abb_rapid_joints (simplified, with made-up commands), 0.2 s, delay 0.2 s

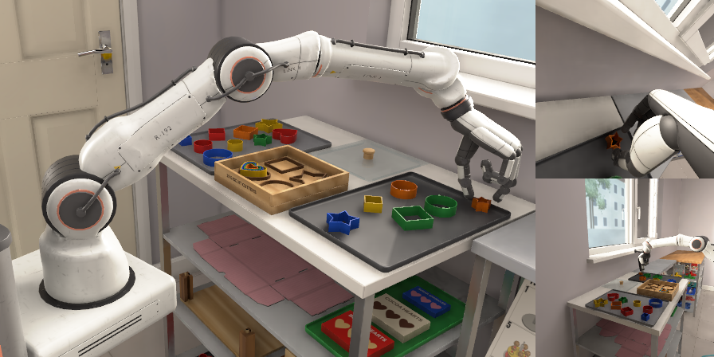R joints 31 48 51 -43 60 30, 737 -483 898, 1 -2 -100, 41 -91 2, 21, tips 21 37 176, 22 96 178, 9 62 106, -14 57 94, -30 55 85. Torso joints 384. Base. Camera -435 -804 1391, 72 57 -39, 63 -78 3
MoveAbsJ [31.2,48.0,50.9,-43.0,59.8,30.1], v10, fine, tool0;
g_MoveTo 20.7;
Set_thumb [21.1,36.9,176.3];
Set_index [21.6,96.0,177.9];
Set_middle [9.2,61.8,105.6];
Set_ring [-13.8,57.0,94.3];
Set_little [-30.1,55.3,84.7];
Set_torso [384.3];
Set_base [0.0,0.0,0.0];

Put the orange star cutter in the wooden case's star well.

MoveAbsJ [31.3,48.0,53.1,-43.1,57.1,31.9], v50, fine, tool0;
g_MoveTo 21.0;
Set_thumb [21.2,36.6,176.4];
Set_index [20.9,96.4,178.0];
Set_middle [9.1,61.8,105.7];
Set_ring [-13.8,57.0,94.4];
Set_little [-29.5,55.1,84.3];
Set_base [-0.1,0.1,0.0];
